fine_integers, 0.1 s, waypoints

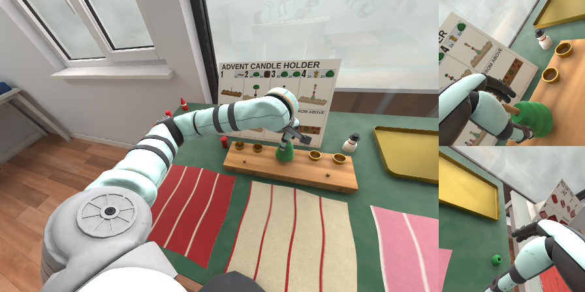R 611 -401 161, 0 0 -100, 97 -26 0, 81, tips 13 -10 103, 18 89 104, 3 90 105. L 559 181 114, -1 1 -100, -100 -3 1, 52, tips 13 -7 105, 18 -72 106, 4 -71 105. Base. Head 42 36. Camera 185 58 509, 44 54 -72, 65 -74 -16
61057,-40070,16122,24919,19084,6,8060,1263,-1041,10328,1781,8901,10427,341,8963,10527,55878,18135,11428,22533,-21872,-242,5226,1262,-676,10464,1786,-7179,10568,381,-7146,10534,0,0,0,7325,6296

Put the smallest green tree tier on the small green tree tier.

61023,-40029,16131,24853,19248,44,8060,1258,-1031,10331,1785,8896,10429,337,8961,10529,55827,18137,12739,22538,-21880,-263,5336,1274,-632,10462,1793,-7197,10568,385,-7166,10537,7,5,0,7321,6296
